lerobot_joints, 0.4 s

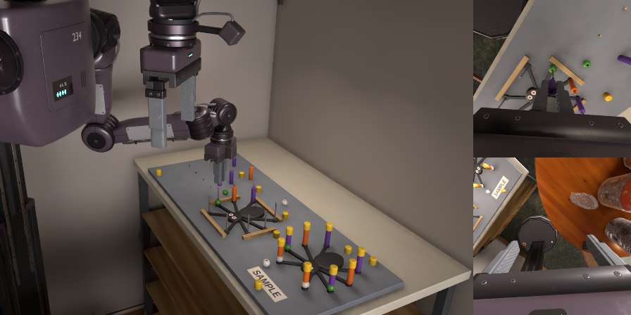R joints -24 146 43 102 -81 49 139, 454 -234 497, 0 0 -100, 0 -100 0, 110. L joints -10 9 11 113 38 -108 120, 368 365 112, 0 0 -100, 24 97 0, 12. Torso joints 841. Base. Camera 694 -865 745, -20 89 -40, 97 24 4
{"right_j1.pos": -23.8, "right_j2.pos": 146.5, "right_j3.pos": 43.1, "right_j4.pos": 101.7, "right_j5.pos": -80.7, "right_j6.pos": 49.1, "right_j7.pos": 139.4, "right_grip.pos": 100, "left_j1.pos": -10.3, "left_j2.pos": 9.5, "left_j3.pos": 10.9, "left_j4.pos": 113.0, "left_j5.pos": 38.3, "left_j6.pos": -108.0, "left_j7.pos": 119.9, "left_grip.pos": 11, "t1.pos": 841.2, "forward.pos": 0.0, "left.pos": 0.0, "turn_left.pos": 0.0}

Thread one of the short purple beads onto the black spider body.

{"right_j1.pos": -23.9, "right_j2.pos": 146.5, "right_j3.pos": 43.1, "right_j4.pos": 101.7, "right_j5.pos": -80.7, "right_j6.pos": 49.1, "right_j7.pos": 139.4, "right_grip.pos": 100, "left_j1.pos": -10.2, "left_j2.pos": 9.4, "left_j3.pos": 11.2, "left_j4.pos": 112.8, "left_j5.pos": 38.3, "left_j6.pos": -107.9, "left_j7.pos": 119.6, "left_grip.pos": 0, "t1.pos": 841.1, "forward.pos": 0.0, "left.pos": 0.0, "turn_left.pos": 0.0}
